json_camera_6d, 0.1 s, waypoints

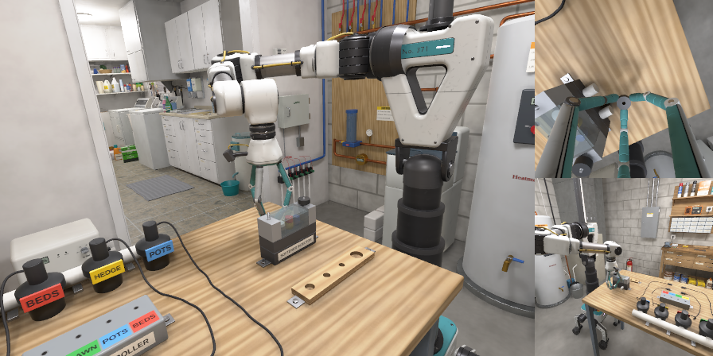R 4 100 744, 7 95 30, 34 -31 89, 22, tips 0 -17 199, 16 9 199, -15 9 199. Base. Camera 365, -7 -95 -30
{"arm": {"position": [0.004, 0.100, 0.744], "rotation": [-0.936, -0.042, 0.348, 0.344, -0.308, 0.887], "gripper": 0.022, "thumb": [0.000, -0.017, 0.199], "index": [0.016, 0.009, 0.199], "middle": [-0.015, 0.009, 0.199]}, "base": [0.000, 0.000, 0.000]}

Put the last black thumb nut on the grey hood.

{"arm": {"position": [0.003, 0.078, 0.728], "rotation": [-0.984, 0.013, 0.179, 0.166, -0.313, 0.935], "gripper": 0.008, "thumb": [0.000, -0.011, 0.197], "index": [0.008, 0.003, 0.196], "middle": [-0.007, 0.003, 0.196]}, "base": [0.000, 0.000, 0.000]}
